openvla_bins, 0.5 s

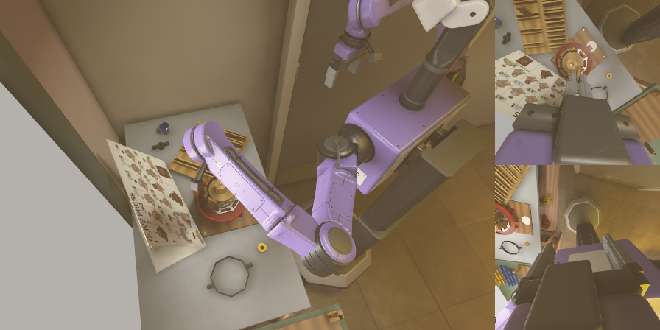R 289 -275 936, -2 52 86, 79 -51 33, 94. L -70 2 853, 9 25 96, 80 56 -22, 8. Base. Camera 1085, 2 -52 -86

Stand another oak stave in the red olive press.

128 128 128 128 128 128 255 143 176 194 136 135 105 0 128 128 128
